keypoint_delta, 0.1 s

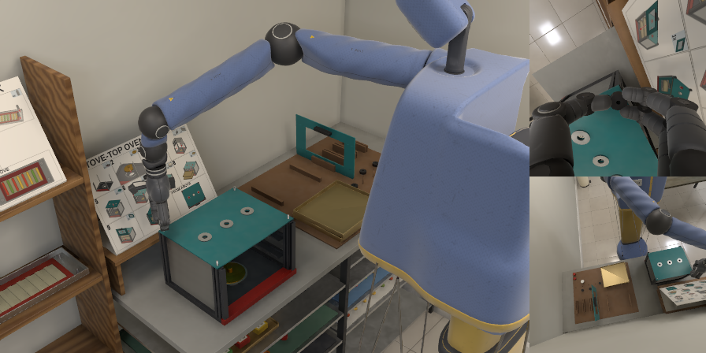R -335 1198 1632, -1 100 0, -28 0 96, 13, tips 0 -21 157, 15 15 159, -15 14 159. Base. Camera 1440, -1 54 84, 100 2 0

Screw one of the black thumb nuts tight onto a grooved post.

R501502498498500513505500488t500513494i500486493m500489494 B500500500
